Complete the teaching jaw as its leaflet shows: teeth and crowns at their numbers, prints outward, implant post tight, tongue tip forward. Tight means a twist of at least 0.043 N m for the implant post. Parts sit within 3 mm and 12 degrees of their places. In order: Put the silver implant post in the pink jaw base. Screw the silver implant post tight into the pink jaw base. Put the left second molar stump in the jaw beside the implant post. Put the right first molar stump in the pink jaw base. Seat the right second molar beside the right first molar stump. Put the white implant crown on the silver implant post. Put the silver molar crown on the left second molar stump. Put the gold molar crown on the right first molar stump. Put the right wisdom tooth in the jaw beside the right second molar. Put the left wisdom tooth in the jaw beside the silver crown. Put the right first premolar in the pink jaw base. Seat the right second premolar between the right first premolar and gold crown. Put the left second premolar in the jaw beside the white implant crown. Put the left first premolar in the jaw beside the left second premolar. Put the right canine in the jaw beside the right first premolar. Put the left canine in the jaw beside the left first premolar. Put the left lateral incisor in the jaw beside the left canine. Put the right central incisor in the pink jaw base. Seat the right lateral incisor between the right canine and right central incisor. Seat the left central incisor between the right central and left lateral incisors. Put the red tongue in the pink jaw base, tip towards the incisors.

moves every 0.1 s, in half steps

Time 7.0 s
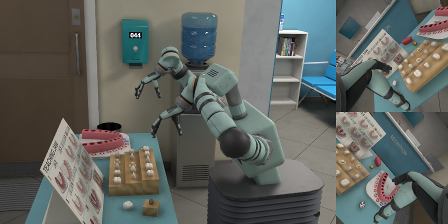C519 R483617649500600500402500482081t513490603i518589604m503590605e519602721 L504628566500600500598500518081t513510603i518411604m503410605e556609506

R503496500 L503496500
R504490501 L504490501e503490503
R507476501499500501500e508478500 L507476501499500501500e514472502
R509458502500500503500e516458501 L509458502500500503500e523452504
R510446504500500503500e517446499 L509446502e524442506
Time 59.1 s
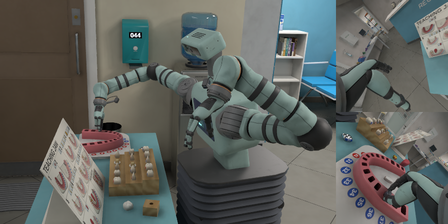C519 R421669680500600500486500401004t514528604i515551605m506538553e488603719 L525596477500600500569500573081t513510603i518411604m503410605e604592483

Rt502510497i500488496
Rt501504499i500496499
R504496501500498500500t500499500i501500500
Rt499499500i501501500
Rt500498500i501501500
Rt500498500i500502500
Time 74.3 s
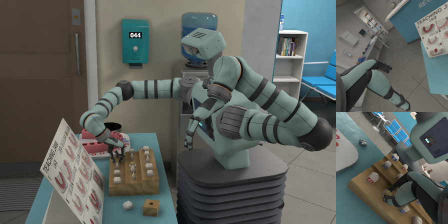C519 R453672599500600500599500513005t513527605i513551606m505537560e455613659 L526596477500600500569500573081t513510603i518411604m503410605e604591483

Ri502485494m500500497
Rm500500497
R501500501
R501496501
R501482501m500500497
R500458503
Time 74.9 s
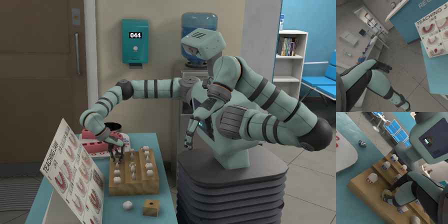C519 R453670599500600500599500513004t513528605i513552606m505537556e455612659 L525596477500600500569500573081t513510603i518411604m503410605e604592483

R500426506499504501500
R498404514499510501500m500500498
R483410544500530500500
R466428574500550497500
R455454596500560497500
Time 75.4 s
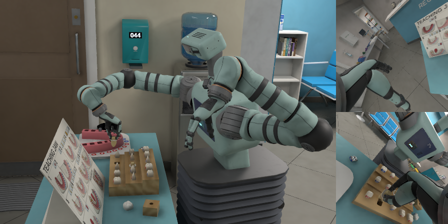C519 R447648610500600499599500485004t513528605i513552606m505537553e457602672 L526596477500600500569500573081t513510603i518411604m503410605e604591483

R450472608501564499500
R450484611500562500500
R450490608500560500500
R450494608501558499500
R450496608501558499500
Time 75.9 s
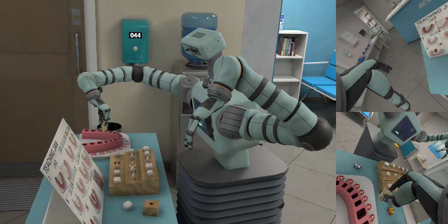C519 R433646640501600499573499432004t513528605i513552606m505537553e468601698 L526596477500600500569500573081t513510603i518411604m503410605e604592483

R450500608501558501500
R450502608501558501500
R451506606500560500500
R452512605501562501500
R455520596501558501500
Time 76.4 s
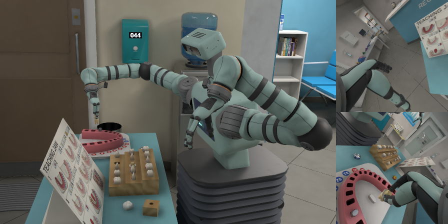C519 R418648670500600499524499403004t513528605i513552606m505537553e478600711 L525596477500600500569500573081t513510603i518411604m503410605e604591483

R461530583501554501500
R474538557501542501500
R485542532501526501500
R492534515501512501500
R499522504501504501500
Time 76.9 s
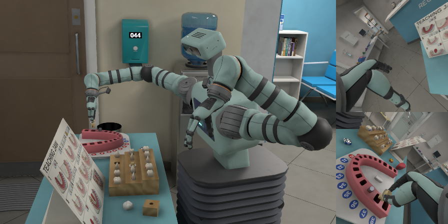C519 R412659681500600500496500400004t513528605i513552606m505537553e481604714 L525596477500600500569500573081t513510603i518411604m503410605e604591483

hold
R504500498
hold
hold
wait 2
R501496499
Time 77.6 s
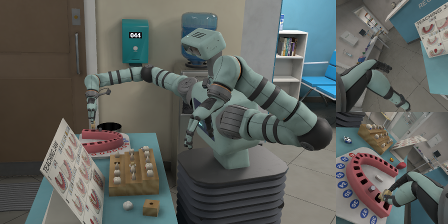C519 R412659681500600500496500400004t513528605i513552606m505537553e481604714 L525596477500600500569500573081t513510603i518411604m503410605e604591483

R501496496
hold
hold
hold
R501506501
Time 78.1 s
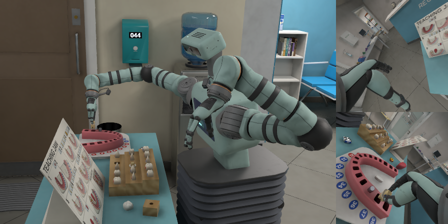C519 R412660681500600500496500400004t513528605i513552606m505537553e481605714 L525596477500600500569500573081t513510603i518411604m503410605e604591483

R501518501
R501526501
R501530501499502501500
R503528500
R503522500500500500500
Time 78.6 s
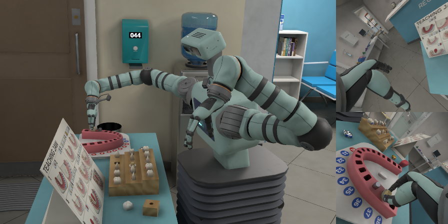C519 R412668681500600500496500400004t513528605i513552606m505537553e481608714 L525596477500600500569500573081t513510603i518411604m503410605e604591483

R503512500
hold
hold
Rt500511497i502488496m500501499
R501498501500498500500t500504499i501496499m500501500
Rt500499500i500501500m500499500
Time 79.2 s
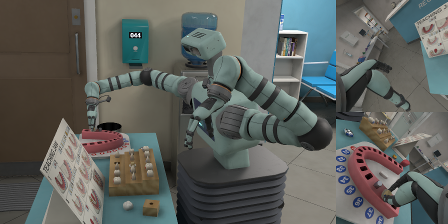C519 R412669681500600500496500400005t513527605i513552606m506538553e480609713 L525596477500600500569500573081t513510603i518411604m503410605e604591483

Rt500499500i500502500m500499501
R501496499t500498500i500502500
R501492499t500497500i500503500
R504478498t500494500i500506500m500500501
R508462491500494500500i500505500m500500504
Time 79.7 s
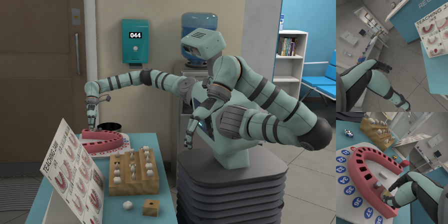C519 R412667681500600500497500400010t513524605i513556606m506537554e480608714 L525596477500600500569500573081t513510603i518411604m503410605e604591483

R526452462500476500500i500503500m500500505
R543452431500456500500m500500505
R556462410500446500500m500500505
R563476399499446499500
R567484394499446499500i500499500e477492477
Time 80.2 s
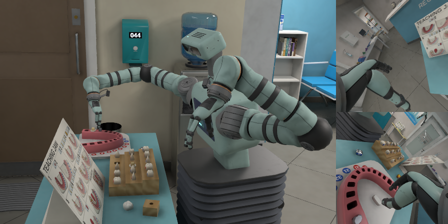C519 R424657662499600500535500406015t513520605i513559606m506536561e479604712 L525596477500600500569500573081t513510603i518411604m503410605e604591483

R567488394499446499500m500500501
R566492393499448499500
R566494393499448499500
R567496394499448499500
R566496396500450500500
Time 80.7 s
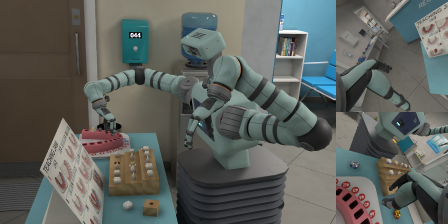C519 R442656632500600500575500434015t513520605i513558606m506536562e469605701 L525596477500600500569500573081t513510603i518411604m503410605e604592483

R566498396500450500500
R566500396499450499500
R565504397499448499500
R565506400499448499500
R560508406499450501500
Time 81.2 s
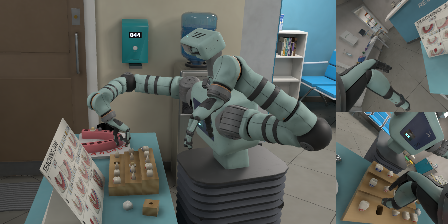C519 R460657603500600500598500478015t513520605i513558606m506536562e457608674 L525596477500600500569500573081t513510603i518411604m503410605e604592483

R553512416499452501500
R543522437499460499500
R531528456499470499500
R517524478499482501500
R505516494
